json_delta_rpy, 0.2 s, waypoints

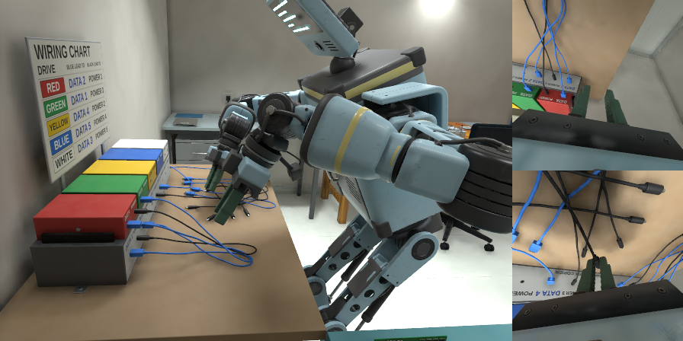R 481 -35 879, 39 32 -86, -63 78 1, 10. L 450 390 1003, 49 1 -87, 0 100 1, 28. Base. Camera 458 948 1288, -11 -93 -34, -99 10 5

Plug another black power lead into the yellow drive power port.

{"right": {"position": {"x": 80.6, "y": 1.7, "z": 40.0}, "rotation": {"roll": -0.4, "pitch": 0.1, "yaw": -27.0}, "grip": 0.00}, "left": {"position": {"x": 0.2, "y": 0.0, "z": -1.0}}, "base": {"forward": 0.4, "left": 0.1, "turn_left": 0.0}}
